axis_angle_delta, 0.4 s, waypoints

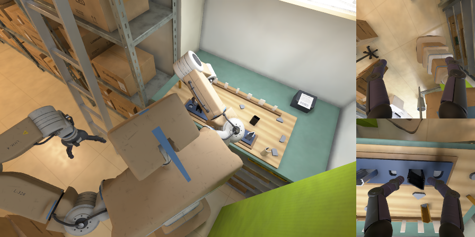R 341 -397 96, 2 -3 -100, 91 42 0, 51, tips 0 -34 146, 0 34 146. L 318 259 255, 0 0 -100, 0 -100 0, 126, tips 0 75 146, 0 -74 147. Base. Camera -139 47 979, 45 -27 -85, -51 -86 0

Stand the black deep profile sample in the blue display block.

right position: -1.5 -1.5 6.9; rotation: 0.80 0.21 0.55 0.1; gripper: 4.8; thumb: 0.0 0.1 0.0; index: 0.0 -0.2 0.0
left position: 0.0 0.0 0.0; rotation: -0.08 -1.00 0.01 0.1
base: 0.0 0.0 0.1
